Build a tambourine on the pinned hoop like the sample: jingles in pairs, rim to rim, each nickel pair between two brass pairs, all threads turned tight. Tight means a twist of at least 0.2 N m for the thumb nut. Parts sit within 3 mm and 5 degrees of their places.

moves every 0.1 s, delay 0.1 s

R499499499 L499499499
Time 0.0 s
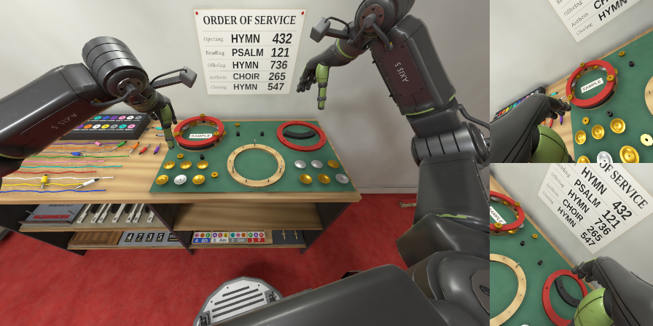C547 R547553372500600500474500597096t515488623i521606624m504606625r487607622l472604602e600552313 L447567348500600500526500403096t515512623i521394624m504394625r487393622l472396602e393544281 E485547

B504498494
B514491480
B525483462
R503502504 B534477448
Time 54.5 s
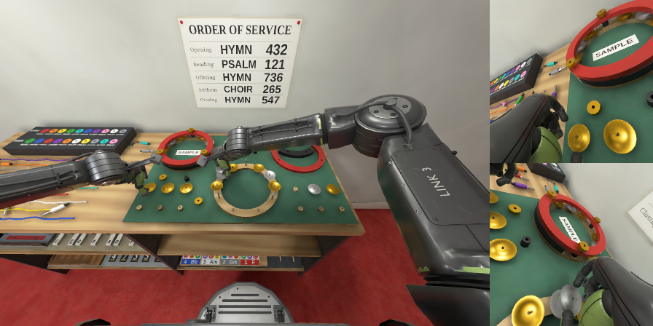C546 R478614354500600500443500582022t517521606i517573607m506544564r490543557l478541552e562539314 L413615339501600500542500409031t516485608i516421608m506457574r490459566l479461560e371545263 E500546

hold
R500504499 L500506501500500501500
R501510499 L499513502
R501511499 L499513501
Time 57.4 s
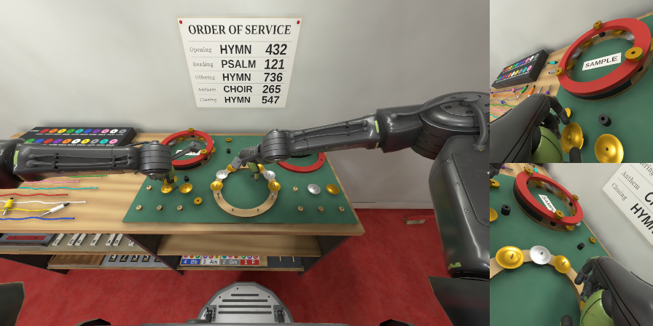C546 R506611349500600500454499589030t515516608i516579608m506544574r491540566l479540559e584535308 L438611340499600500564501423022t517479606i517428608m506456564r490458558l479459552e385540287 E500546

R549499489500507500500e539499477 L551499499500486500500
R550500490499507499500e539500474 L552499500500486500500
R550499491499506500500e537501471 L548501500500487500500
R550499490500506500500e536502468 L543502500500489500500
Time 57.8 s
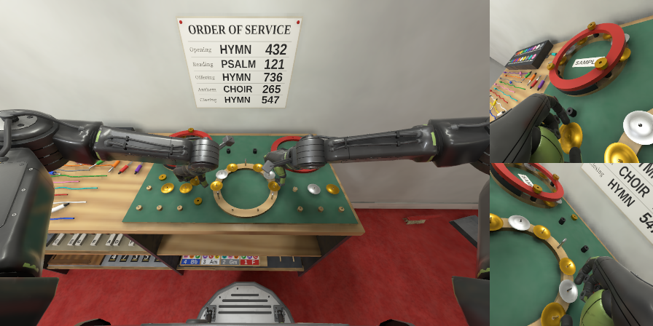C546 R527611345500600500464500593030t515516608i516579608m506544574r491540566l479540559e602535298 L461611340499600500579501439023t517479606i517428608m506456564r490458557l478459552e408541305 E500546

R549499490500507499500e534504466 L534503500500491500500e541499515
R549501490500507499500e531506465 L524503499500494499500e531494508
R546503491500507500500e527512465 L513501499500496499500
R540504492500506500500e525517466
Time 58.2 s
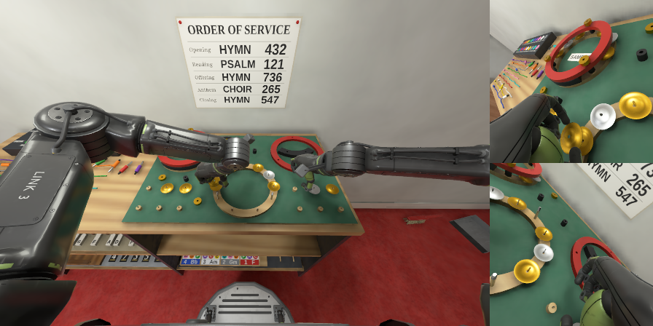C546 R549612341499600500474499596030t515516608i516579608m506544574r491540566l479540559e617537283 L474613340499600500586500449023t517479606i517428608m506456564r490458557l478459552e425541312 E500546

R531506494500505499500 L499499500
R522505496500503499500
R512504497500502500500
hold
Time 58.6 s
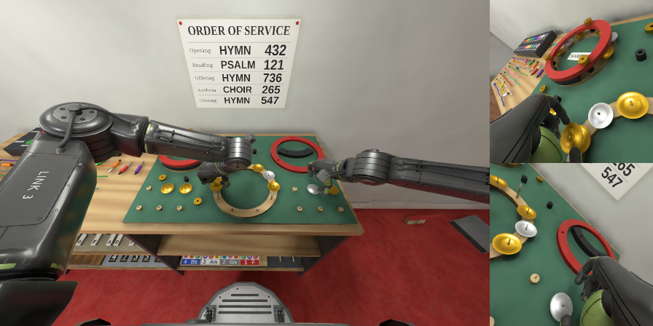C546 R562615339500600500480500598030t515516608i516579608m506544574r491540566l479540559e625543271 L475613341500600499587500450023t517479606i517428608m506456564r490458557l478459552e426541312 E500546

R500499499
hold
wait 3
R497499499 L498500499
hold
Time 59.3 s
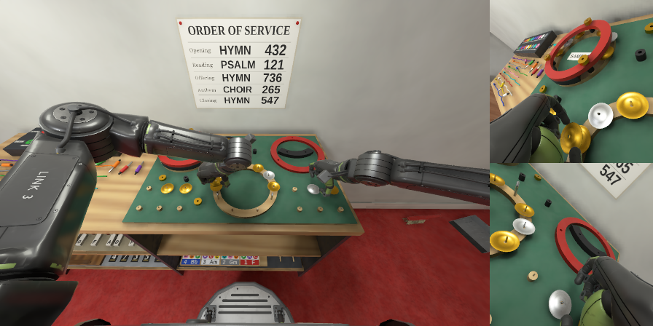C546 R563615339499600500480500598030t515516608i516579608m506544574r491540566l479540559e626543270 L475613341500600500587500450023t517479606i517428608m506456564r490458557l478459552e426541312 E500546

L498499499
hold
hold
R500508499500500499500 L499505500
R500517498 L498511501
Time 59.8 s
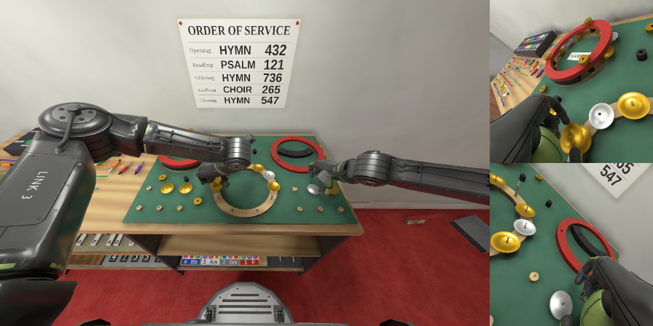C546 R562615339499600500480500598030t515516608i516579608m506544574r491540566l479540559e626543270 L474613341500600499587500450023t517479606i517428608m506456564r490458557l478459552e426541312 E500546

R500516498 L498511501
R499510499 L499508500
R499506499 L499506499501500500500
R499503499 L499505499
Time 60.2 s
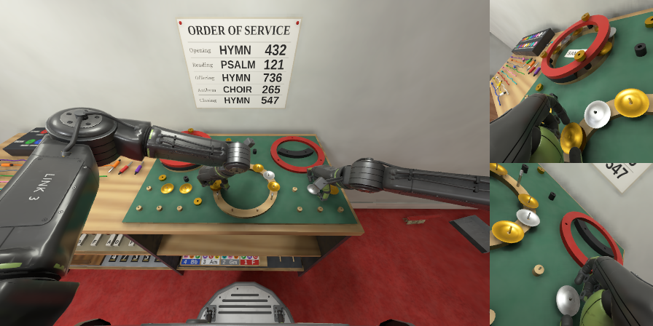C546 R563622339500600500480500598030t515516608i516579608m506544574r491540566l479540559e625546272 L474617341500600499587500450023t517479606i517428608m506456564r490458557l478459552e426544313 E500546

R499501499
hold
L499499499
hold
Rt501503499i501495500 Lt500497500i500504498
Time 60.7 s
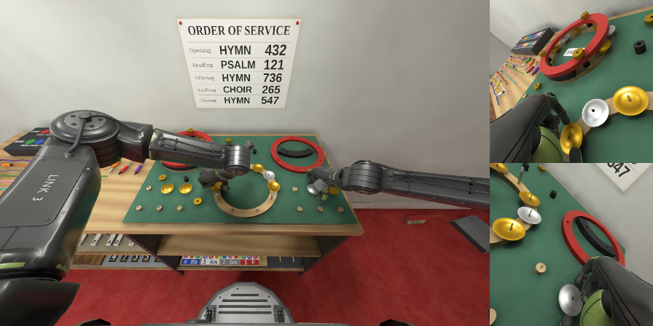C546 R563623339500600500480500598030t515516608i516579608m506544574r491540566l479540559e625546272 L474619341499600500587500450023t517479606i517428608m506456564r490458557l478459552e426545313 E500546

Rt501504499 Lt500499500i500501500
Ri501495500 Lt500501500i500499500
Ri500499499 Lt498503500i500496500
Rt500504499i500497499m500500498r500500498l500500498 Lt499505500i500494500
